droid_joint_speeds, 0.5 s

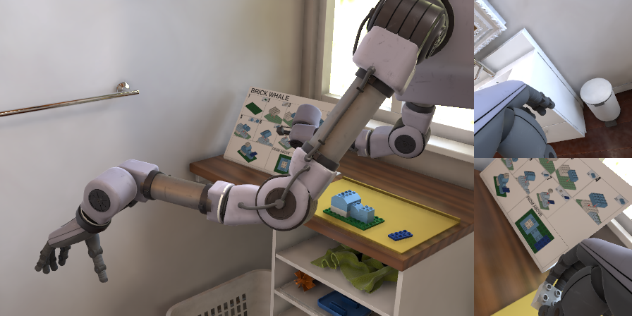R joints 5 11 81 -26 -80 83, 441 -455 105, 0 0 -100, 17 -99 0, 26, tips 14 27 124, 22 68 125, 5 68 125, -11 40 61, -27 38 55. L joints 21 19 73 22 -58 -7, 593 425 154, 0 0 -100, -100 0 0, 96, tips 15 12 123, 26 -105 124, 5 -106 125, -16 -106 122, -40 -102 103. Torso joints 643. Base. Camera -148 1189 758, 43 -84 -34, -89 -46 1

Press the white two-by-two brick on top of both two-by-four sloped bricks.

[-0.96, 0.17, 0.92, 0.33, 0.62, -0.86, 0.88, 0.000, 0.000, 0.000, 0.000, 0.000, 0.000, 0.000, 0.000, 0.000, 0.000, 0.002, -0.007, 0.000, 0.001, -0.004, 0.00, 0.00, 0.00, 0.00, 0.00, 0.00, 0.00, 0.000, 0.000, 0.000, 0.000, 0.000, 0.000, 0.000, 0.000, 0.000, 0.000, 0.000, 0.000, 0.000, 0.000, 0.000, 0.000, 0.000, 0.000, 0.000]
